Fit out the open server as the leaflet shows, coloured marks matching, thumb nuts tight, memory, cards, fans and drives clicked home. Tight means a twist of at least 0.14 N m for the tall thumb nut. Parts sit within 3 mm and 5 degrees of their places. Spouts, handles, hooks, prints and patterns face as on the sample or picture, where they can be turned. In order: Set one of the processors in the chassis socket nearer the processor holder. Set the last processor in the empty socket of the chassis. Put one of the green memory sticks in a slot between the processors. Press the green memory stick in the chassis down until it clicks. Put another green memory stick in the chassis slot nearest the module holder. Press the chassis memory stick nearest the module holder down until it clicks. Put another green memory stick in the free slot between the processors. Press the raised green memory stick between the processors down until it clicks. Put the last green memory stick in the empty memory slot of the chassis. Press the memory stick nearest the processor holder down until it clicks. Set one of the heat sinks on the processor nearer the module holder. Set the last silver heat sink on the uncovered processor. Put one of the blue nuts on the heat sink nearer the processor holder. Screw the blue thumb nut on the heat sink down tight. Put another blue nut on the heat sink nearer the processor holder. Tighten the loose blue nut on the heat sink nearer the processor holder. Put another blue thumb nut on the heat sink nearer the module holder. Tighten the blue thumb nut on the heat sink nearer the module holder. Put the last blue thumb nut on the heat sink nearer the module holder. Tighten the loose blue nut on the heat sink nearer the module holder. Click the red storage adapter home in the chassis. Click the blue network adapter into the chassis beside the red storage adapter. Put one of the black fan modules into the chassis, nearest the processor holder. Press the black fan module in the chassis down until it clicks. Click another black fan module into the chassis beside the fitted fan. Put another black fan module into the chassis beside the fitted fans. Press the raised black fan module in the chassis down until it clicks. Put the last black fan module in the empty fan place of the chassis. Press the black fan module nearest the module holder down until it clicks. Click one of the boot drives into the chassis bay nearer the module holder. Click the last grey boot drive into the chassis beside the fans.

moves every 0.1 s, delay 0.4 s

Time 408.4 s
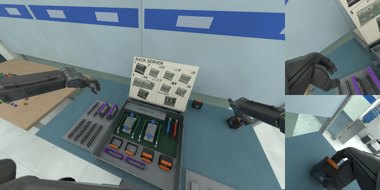C546 R659646329500600500599500485043t512512604i520567605m506567605r491533556l482533550e618562270 L428604358500600500492500400017t513476604i520446605m506445605r492466556l482467550e382543275

Rt501515497i499493499m499494498r500501498
Rt503531490i498486496m499486495r500500497l501500498
Rt505542481i498480493m499481492
R499499498t505540482r500500498
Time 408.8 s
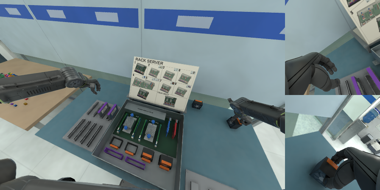C546 R659646329500600500599500485036t512515604i520563605m506563605r491533556l482533550e618562270 L428604358500600500492500400017t513476604i520446605m506445605r492466556l482467550e382543275

Rt505540482i498478494m500479492r500500498l501500498
Rr500500498
Ri498477493r501496502
Rt505540481
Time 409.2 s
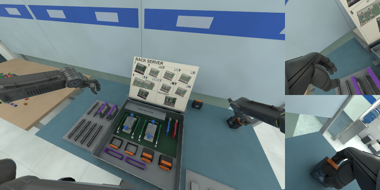C546 R659646330500600500599500486032t513518604i519562605m505562605r491533553l482533548e618562270 L428604358500600500492500400017t513476604i520446605m506445605r492466556l482467550e382543275

Ri498478493r500496503
Rr500497502
hold
Rr500499501
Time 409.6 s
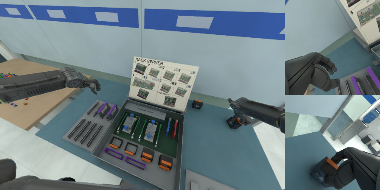C546 R659646329500600500599500486032t513517604i520561605m507562605r492531553l483533546e618562270 L428604358500600500492500400017t513476604i520446605m506445605r492466556l482467550e382543275

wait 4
R500487499
R500473499
R500456499
R499448498
R499450498
R499460499
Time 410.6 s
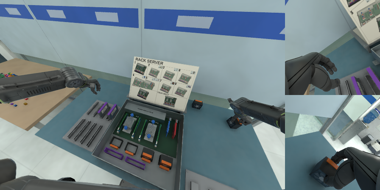C546 R659645329500600500599500486032t513517604i520561605m507562605r492527556l483533546e618562269 L428604358500600500492500400017t513476604i520446605m506445605r492466556l482467550e382543275

R499475499
hold
hold
hold
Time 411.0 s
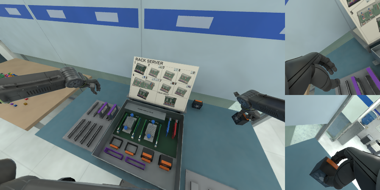C546 R659630329500600500599500486032t513517604i520561605m507562605r492527556l483533546e622555264 L428604358500600500492500400017t513476604i520446605m506445605r492466556l482467550e382543275

hold
B498501505
B494502518
B488504537
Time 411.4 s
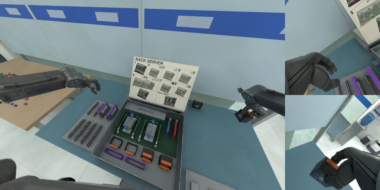C546 R659624329500600500599500486032t513517604i520561605m507562605r492527556l483533546e623553262 L428604358500600500492500400017t513476604i520446605m506445605r492466556l482467550e382543275

B483505553
B480506561
B480506562
R500499499 B482506556
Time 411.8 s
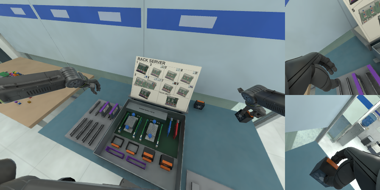C546 R658624329500600500599500486032t513518604i520561605m507562605r492527556l483533546e623553260 L427604358500600500492500400017t513476604i520446605m506445605r492466556l482467550e382543276

B487504542
B493502523
hold
hold
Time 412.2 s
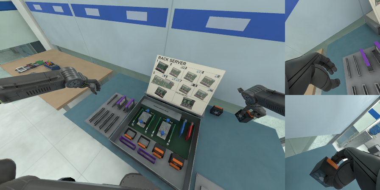C546 R659623329500600500599500486032t513517604i520561605m507562605r492527556l483533546e625553260 L428604358500600500492500400017t513476604i520446605m506445605r492466556l482467550e384543279

hold
hold
hold
R495485497500499500500
